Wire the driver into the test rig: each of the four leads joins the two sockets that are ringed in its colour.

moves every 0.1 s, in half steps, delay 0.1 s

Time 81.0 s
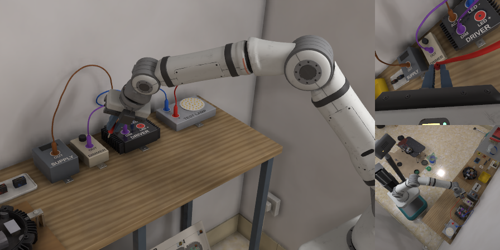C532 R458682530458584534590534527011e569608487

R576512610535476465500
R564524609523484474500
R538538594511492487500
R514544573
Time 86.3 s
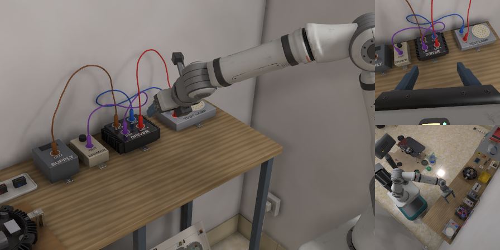C532 R492668530465571561587500550086e598591477

R503498493500500500500
hold
hold
R500500500
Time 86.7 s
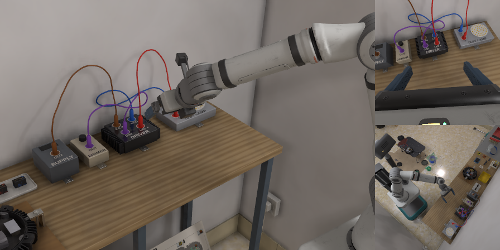C532 R494667527465571562587500550110e599591476

hold
hold
hold
hold
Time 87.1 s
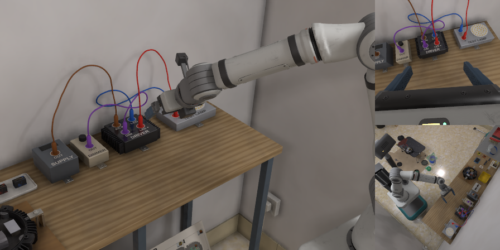C532 R494667527465571561587500550110e599591476

hold
hold
hold
hold
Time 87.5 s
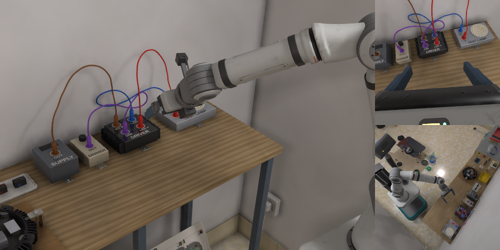C532 R494667527465571561587500550110e599591476

done
